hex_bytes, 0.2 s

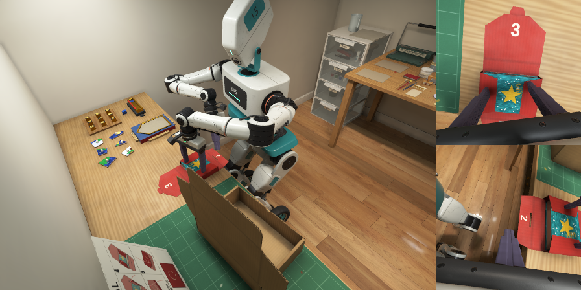R -56 829 919, 11 86 -49, -76 -24 -60, 0. L -156 794 772, 0 100 0, -80 0 61, 93. Base. Camera 1683, -4 66 75, 100 7 0

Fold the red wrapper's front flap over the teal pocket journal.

7FA82780D800800800FF1800800800800800800460800800800
